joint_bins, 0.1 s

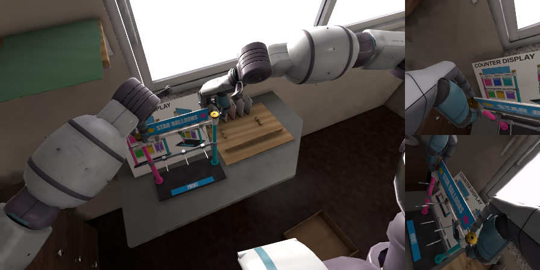R joints 130 25 -92 110 75 -62 45, 655 152 340, 1 -2 -100, 69 72 -1, 15, tips 19 32 152, 24 83 154, 9 54 83. L joints 106 78 -64 127 59 -101 85, 616 431 341, 1 -1 -100, -72 -69 0, 16, tips 23 -32 154, 23 -83 155, 8 -54 84. Torso joints 430. Base. Camera 132 279 865, 63 -9 -77, -21 -98 -5

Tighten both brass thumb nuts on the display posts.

128 127 129 127 131 128 122 24 128 127 128 128 128 128 128 128 128 128 128 128 128 128 125 132 19 128 126 128 128 129 128 128 128 128 128 128 128 128
